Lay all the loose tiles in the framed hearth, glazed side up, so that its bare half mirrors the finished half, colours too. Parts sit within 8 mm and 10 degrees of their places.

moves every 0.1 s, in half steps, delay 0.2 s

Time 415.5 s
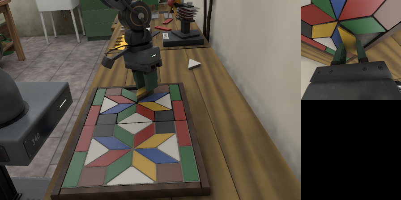C530 R494580417511599491429514569030e430472405

R501512498
R501512496500500500510
R501506496500500500504
hold
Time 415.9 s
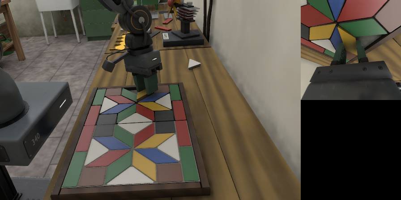C530 R494583417511599491429514569030e432473405

R500500500
hold
hold
hold
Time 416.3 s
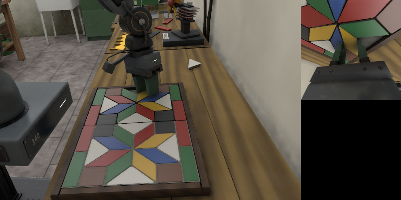C530 R494583417511599491429514569034e432473405

hold
R500486500
R501470503500500500524
R510464514502494501500
R522468529501488503500
R537482546501484504500
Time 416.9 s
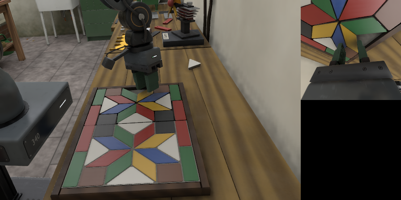C530 R495579418511599491428514568034e430472405

R547494561502480507500
R556502572502478507500
R562502578502478505500
R561502580503478503500
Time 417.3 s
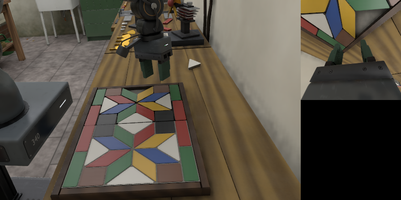C530 R504576430507599493419510558058e436477410

R561502580503478503500
R563502583502478505500
R563502583502478505500
R561502580503478503500
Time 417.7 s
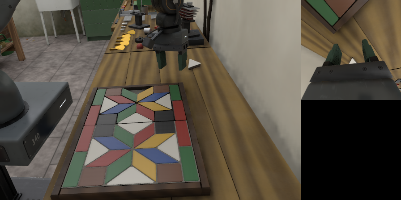C530 R515576445505600495411507546058e444484416

R560504578504478501500
R558508573505478504500
R552514564505478504500
R540516550504480501500
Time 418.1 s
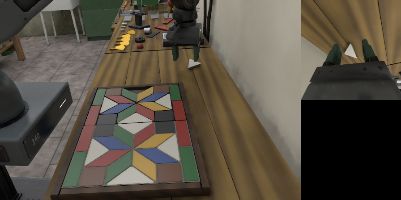C530 R529577464502600498404502529058e456504427

R528516535502484501500
R514510520
hold
hold
